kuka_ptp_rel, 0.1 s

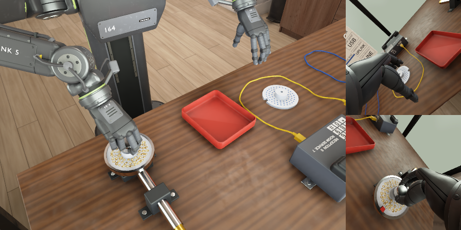R joints 117 51 -123 118 68 -47 56, 516 -161 85, -1 -1 -100, 94 35 -1, 24, tips 13 20 104, 20 56 105, 5 57 105, -8 34 54, -17 34 48. L joints 86 79 -76 143 65 -81 65, 405 245 128, 0 0 -100, -100 0 0, 81, tips 13 10 103, 18 -89 104, 3 -90 105, -11 -90 102, -24 -88 86. Torso joints 565. Camera 883 -216 538, -63 29 -72, 46 89 -4

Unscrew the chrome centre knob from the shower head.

R: PTP_REL {A1 -0.28, A2 0.45, A3 0.37, A4 -0.85, A5 3.45, A6 1.17, A7 -6.12}
R: GRIP(8.8)
R: SET_index({index_x 0.2, index_y -1.7, index_z 0.4})
R: SET_middle({middle_x 0.0, middle_y -1.6, middle_z -0.4})
R: SET_little({little_x -0.4, little_y -0.2, little_z -1.5})
L: PTP_REL {A1 0.05, A2 0.02, A3 0.04, A4 0.03, A5 0.07, A6 -0.04, A7 -0.01}
